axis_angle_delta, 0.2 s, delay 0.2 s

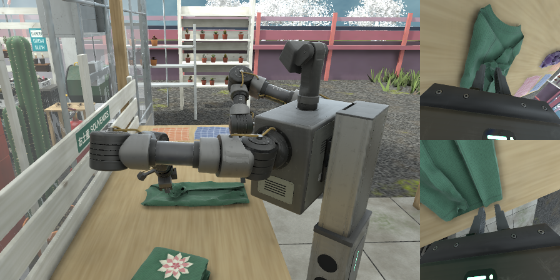R 334 -81 862, 9 -31 -95, 65 -70 30, 22. L 503 205 875, 34 -38 -86, 66 -55 50, 21. Base. Camera -317 902 1486, 61 -71 -36, -76 -65 0

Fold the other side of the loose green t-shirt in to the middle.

right position: 1.7 -1.4 3.1; rotation: 0.91 0.42 0.05 8.3
left position: -2.8 0.2 3.3; rotation: 0.80 0.50 -0.31 14.4
base: 0.0 0.0 0.0
